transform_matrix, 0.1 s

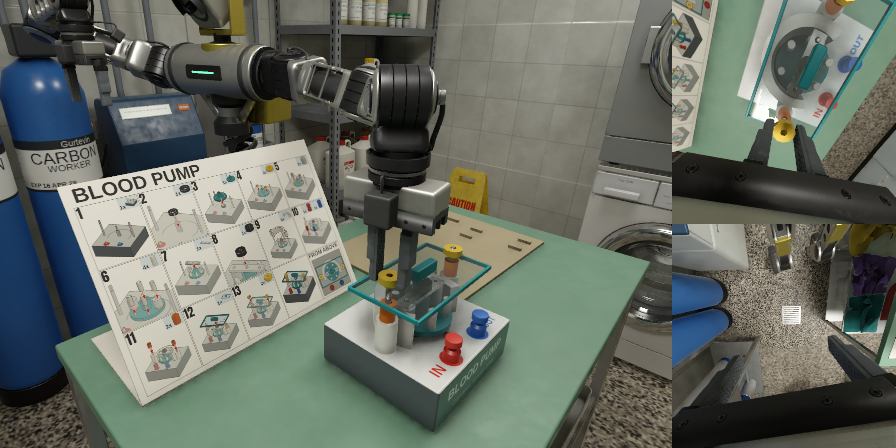R 295 -171 314, 0 0 -100, 0 100 0, 110. L 426 647 180, 0 0 -100, 3 100 0, 27. Base. Camera 841 825 440, -78 -48 -40, -53 85 1
right matrix: -1.000 0.001 0.003 0.295 0.001 1.000 0.000 -0.171 -0.003 0.000 -1.000 0.314; gripper: 0.110
left matrix: -1.000 0.031 -0.002 0.426 0.031 1.000 0.002 0.647 0.002 0.002 -1.000 0.180; gripper: 0.027
base: 0.000 0.000 0.000

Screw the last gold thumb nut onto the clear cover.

left matrix: -1.000 0.031 -0.001 0.426 0.031 1.000 0.001 0.647 0.001 0.001 -1.000 0.176; gripper: 0.000
